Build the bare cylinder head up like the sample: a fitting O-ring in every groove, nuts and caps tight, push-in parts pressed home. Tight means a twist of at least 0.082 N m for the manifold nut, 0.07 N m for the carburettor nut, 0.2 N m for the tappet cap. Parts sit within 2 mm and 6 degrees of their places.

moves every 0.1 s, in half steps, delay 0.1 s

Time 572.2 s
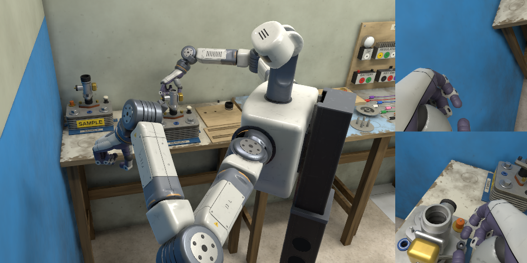C530 R475678623510591460403500475008t518531606i518563608m506543573r490542563l478540557e572631632 L452642447500600500587500451007t518469607i518437608m506457574r490460566l479461560e502631366

R500500500510500504500r500499501
R500498500506500501500r500499501l501500501
R500500500
Rr500500501
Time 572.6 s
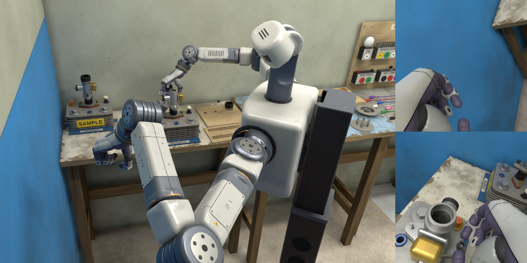C530 R475678623508594467403500474008t518531606i518563608m506544574r490541565l478540558e573629632 L452642447500600500587500451007t518469607i518437608m506457574r490460566l479461560e502631366

Rr500500501l500499501
R500500502i500499499
R498500510t500503499i501496498m500500499r500500499l500499500
R493500517t500501500i500499500m500500501r500499500
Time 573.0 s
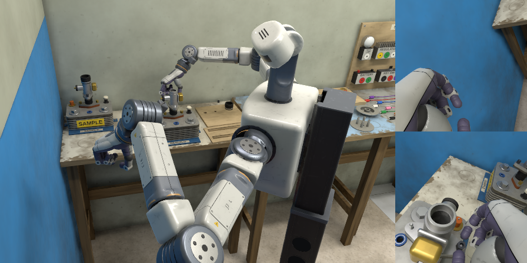C530 R475678623509594468404500474008t518531606i518563608m506544574r490540566l478539560e573629632 L452642447500600500587500451007t518469607i518437608m506457574r490460566l479461560e502631366

R483502515t500504499i500496499m500500499r500500499l501500499
R477502504t501508497i501493497m500500497r500500497l501501498
R488502474t500501500i500498500m499500500r500501500l500501500
R508500453t500498502i500503502m500500502r500500501l500500501
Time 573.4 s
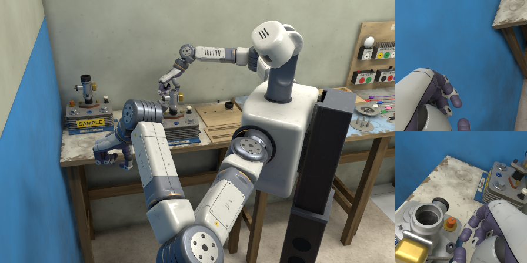C530 R472678625509594468403500474000t516537603i519557605m506544572r490540564l479539558e570629631 L452642447500600500587500451007t518469607i518437608m506457574r490460566l479461560e502631366

R535500461t502495503i499505502m500500502
R550502480t506494505m500500501
R539504507t509492506
R509500528t510493505
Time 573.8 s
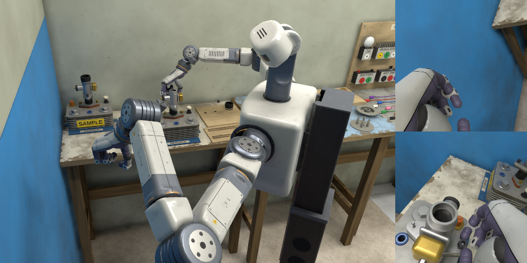C530 R478678622509594467404500473007t516532606i517565609m506544574r490540566l479539559e576630632 L452642447500600500587500451007t518469607i518437608m506457574r490460566l479461560e502631366

R474500534t502499501i500496499e468498497
R455506513t500502499i501494498e458494495
R470504473e482492497
R501498447i500499500
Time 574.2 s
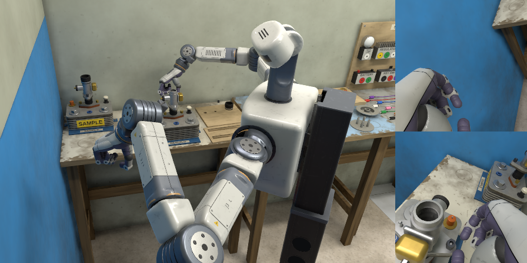C530 R472679625509594467403500474006t516532606i518561608m506543574r490540566l479539559e570629631 L451642448500600500587500451007t518469607i518437608m506457574r490460566l479461560e502631366

R534494457
R552498483t507500500
R539498511t511496503
R511496530t511496503
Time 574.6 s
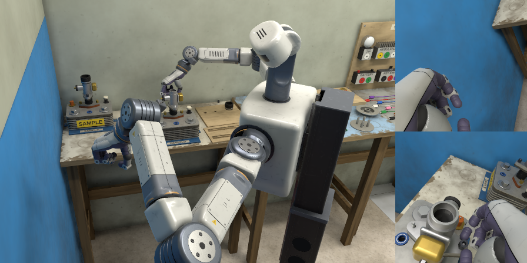C530 R477679622509594467404500473003t514534605i518562608m506543574r490540566l479539559e575629632 L451642448500600500587500451007t518469607i518437608m506457574r490460566l479461560e502631366

R474498534t503499501
R455502515t500500501i501494496
R470504475
R501500449i500499499e514492500
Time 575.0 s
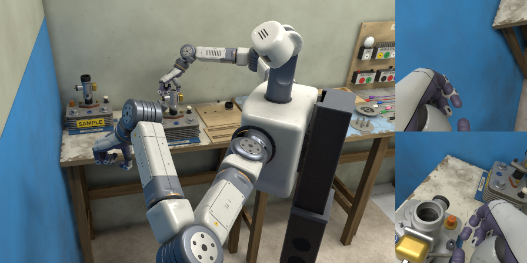C530 R472679626509594467404500474005t518532606i518561608m506543574r490540566l479539559e570630632 L451642447500600500587500451007t518469607i518437608m506457574r490460566l479461560e502631366

R536496457
R552500481t507499501
R539500511t513495504i500500501
R511498530t513495504
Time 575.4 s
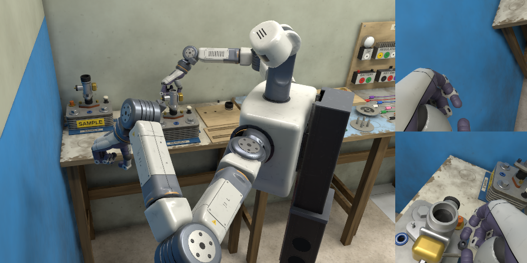C530 R477678622509594467404500473005t516534606i518564609m506544574r490540566l479539559e576629632 L451642447500600500587500451007t518469607i518437608m506457574r490460566l479461560e502631366

R474498534t502499501
R455504513i501494497
R472504473t497500499
R503500448i500499500
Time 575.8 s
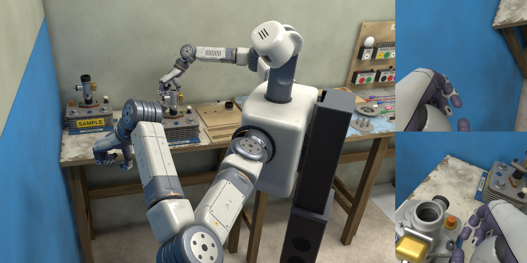C530 R472679626509594467404500474005t518532607i518561608m506544574r490540566l479539559e570630632 L451642447500600500587500451007t518469607i518437608m506457574r490460566l479461560e502631366

R536496457e542492503
R550498482t507499502i500501500
R539498511t511496504
R511496532t511497503
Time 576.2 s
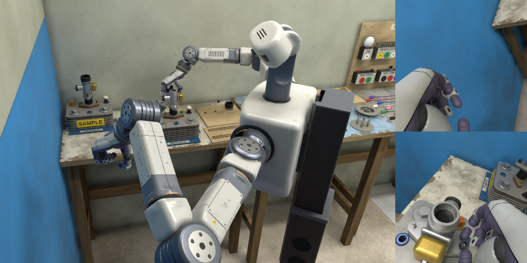C530 R477679622509594467404500473004t514534605i518562608m506544574r490540566l479539559e575629632 L451642447500600500587500451007t518469607i518437608m506457574r490460566l479461560e502631366

R472498536t503499501i500498499
R453504516t500499500i500494497
R470504473
R503498448t499500500i500499500
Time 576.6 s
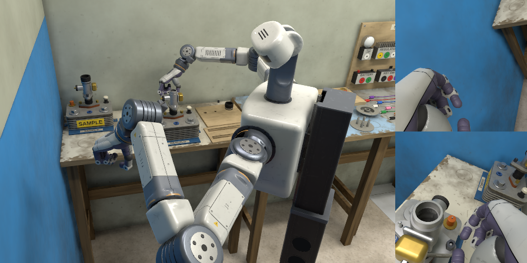C530 R472679626509594467404500473006t518532606i518562608m506544574r490540566l479539559e570630632 L451642447500600500587500451007t518469607i518437608m506457574r490460566l479461560e502631366

R536496457
R550498480t508501501
R535500510t511499502e528496501
R502498545t504500500
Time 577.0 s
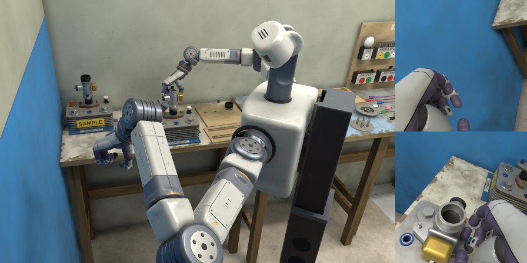C530 R478678621509594467404500473005t516533606i518561608m506544574r490540566l479539559e575630632 L452642447500600500587500451007t518469607i518437608m506457574r490460566l479461560e502631366

R467502539t501500500
R454506520
R472504473t499500500
R503498448
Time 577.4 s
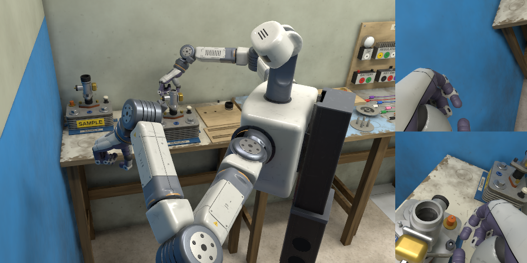C530 R472679626509594467404500473005t518533606i518562608m506544574r490540566l479539559e570629632 L451642447500600500587500451007t518469607i518437608m506457574r490460566l479461560e502631366

R534494457
R548498480t507499502
R535498510t511498503
R503496543t505500501
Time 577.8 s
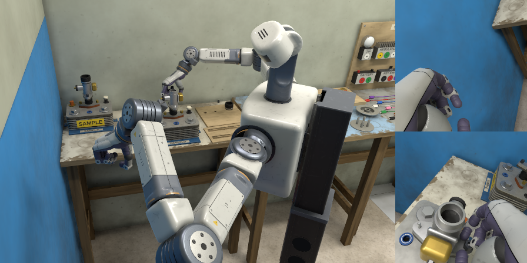C530 R478679621509594467404500473005t516533606i518562608m506544574r490540566l479539559e575629632 L452642447500600500587500451007t518469607i518437608m506457574r490460566l479461560e502631366

R467502539t502500500e462492496
R454506520t500500499e452492496
R472502475t499500500
R503498448
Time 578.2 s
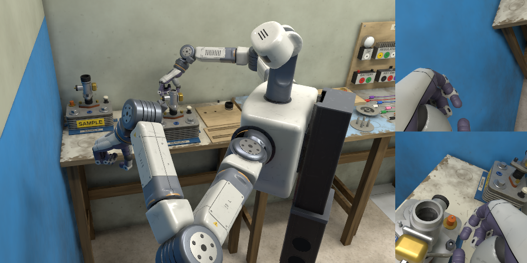C530 R472679626509594467404500473005t518532606i518562608m506544574r490540566l479539559e570629631 L451642447500600500587500451007t518469607i518437608m506457574r490460566l479461560e502631366

R535494459
R550498480
R535500510
R500498545t505500501
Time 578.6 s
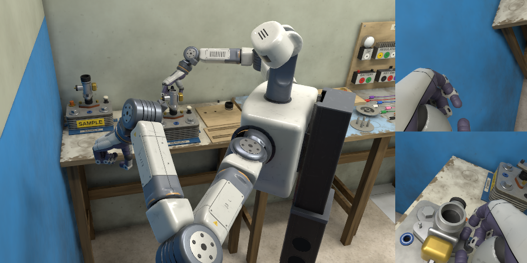C530 R478678621509594467404500473005t516532606i518562608m506544574r490540566l479539559e576629632 L452642447500600500587500451007t518469607i518437608m506457574r490460566l479461560e501631366

R467502539t501500500
R454506522i500496497
R472504475e476494498
R503498448i500499500e514488500
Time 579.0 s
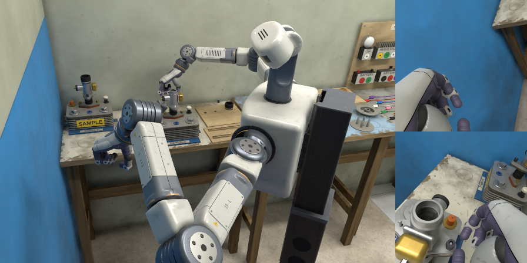C530 R472679625509594467404500474005t516532606i518561607m506544574r490540566l479539559e570629631 L451642448500600500587500451007t518469607i518437608m506457574r490460566l479461560e502631366

R534494457
R548498480
R532500512
R500498547t504500500
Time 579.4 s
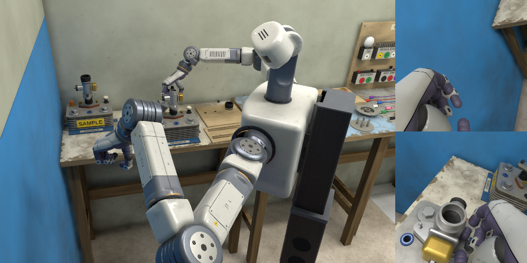C530 R478678621509594468404500473005t516532607i518561608m506544574r490540566l479539559e575629632 L452642447500600500587500451007t518469607i518437608m506457574r490460566l479461560e501631366

R467504539t501500500i500500499
R454506519i500496497
R472502473t499500500
R503496448
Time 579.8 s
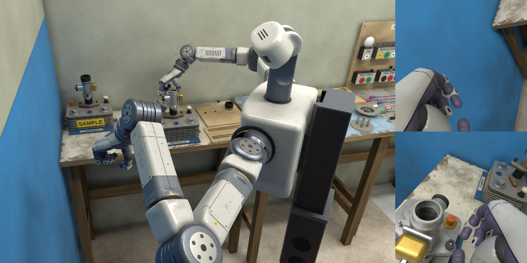C530 R472679625509594467404500474005t516532606i518562607m506544574r490540566l479539559e570629631 L451642448500600500587500451007t518469607i518437608m506457574r490460566l479461560e501631366

R536496457
R550500480
R533500510t511499502
R500498545t504500500e492496499
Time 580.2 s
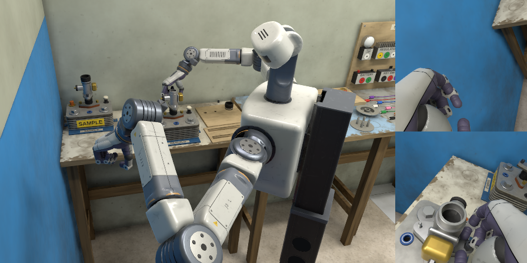C530 R478679621509594468404500473005t516532606i518562607m506544574r490540566l479539559e576629632 L452642447500600500587500451007t518469607i518437608m506457574r490460566l479461560e501631366

R467502539t501500500i500499500
R454506522i500496499
R472504475t499500500
R503498448i500499500
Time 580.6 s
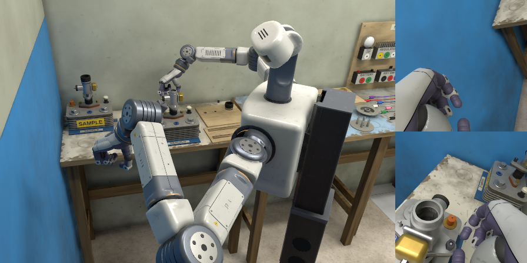C530 R472679626509594467404500474005t518532606i518562608m506544574r490540566l479539559e570629632 L451642447500600500587500451007t518469607i518437608m506457574r490460566l479461560e502631366

R534494457
R551498476
R542500483
Rt505500501
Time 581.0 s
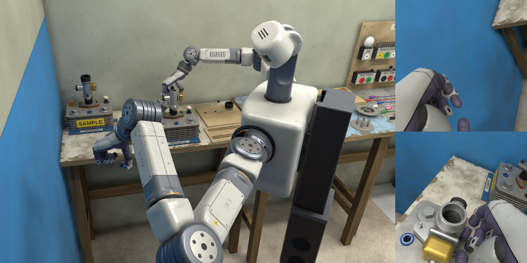C530 R478679620509594468404500473005t516532606i518561608m506544574r490540566l479539559e576629632 L452642447500600500587500451007t518469607i518437608m506457574r490460566l479461560e502631366

Rt501500500
hold
hold
R494498525
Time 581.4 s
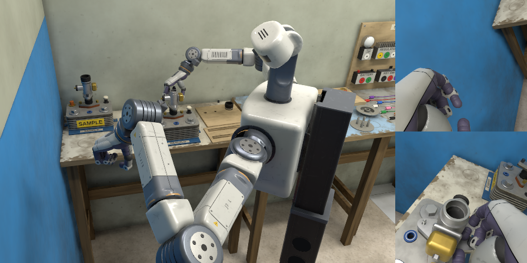C530 R479679620509594468404500474005t518532606i518561608m506544574r490540566l479539559e578629632 L452642447500600500587500451007t518469607i518437608m506457574r490460566l479461560e502631366

R483498550
R465500541e456496496
R449500524e456492495
R466502494e476494498
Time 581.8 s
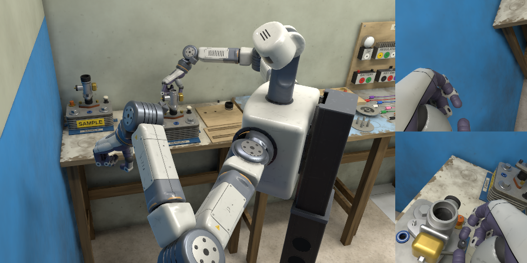C530 R475678625509594468404500473005t518532606i519561609m506544574r490540566l479539559e573630632 L452642445500600501587501451007t518469607i518437608m506457574r490460566l479461560e502631366

R500506455e510498502
R534498457e542496503
R551496476t506499502
R537498508t512495505
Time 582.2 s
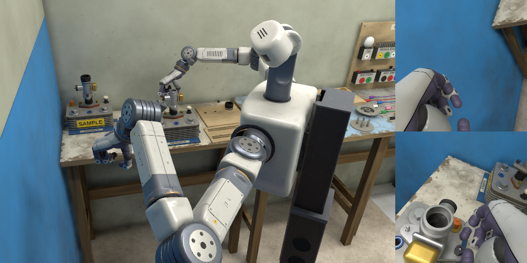C530 R474679623508594468403499475000t507538602i518561608m506544574r490540566l479539559e573628632 L451642448500600500587500451007t518469607i518437608m506457574r490460566l479461560e502631366

R508498534
R472500536t502499501
R455506515t499500499i500495497
R470504473
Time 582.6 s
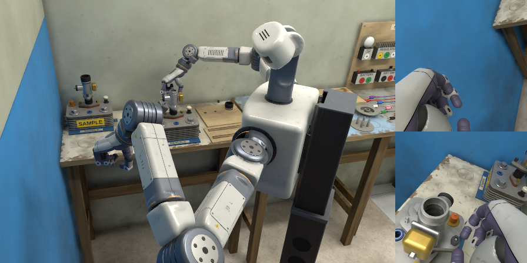C530 R474678626509594468404500474006t519532607i518562608m506544574r490540566l479539559e573629632 L452642446500600500587500451007t518469607i518437608m506457574r490460566l479461560e502631366

R503498448
R536494457
R550498480t507501501
R535498510t513500501
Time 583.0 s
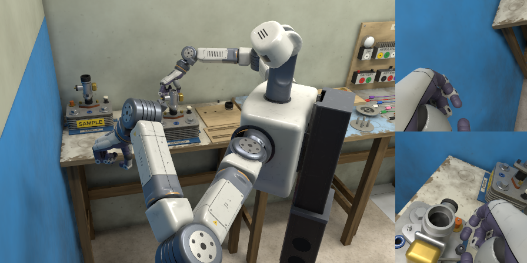C530 R476679621509594467404500473005t512532606i518561608m506543574r490540566l479539559e573629632 L451642448500600500587500451007t518469607i518437608m506457574r490460566l479461560e501631366

R500498545t504501500e492498499
R467504539t500500501e458492497
R454506520
R472502475t499500500
